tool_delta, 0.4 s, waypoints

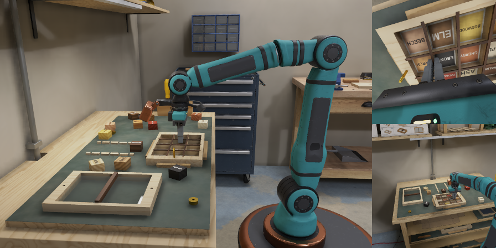R -26 423 1171, 0 100 0, -9 0 -100, 4. Base. Camera 466, 0 29 96, 100 1 0

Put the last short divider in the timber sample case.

R500499502500500500514 B500500500
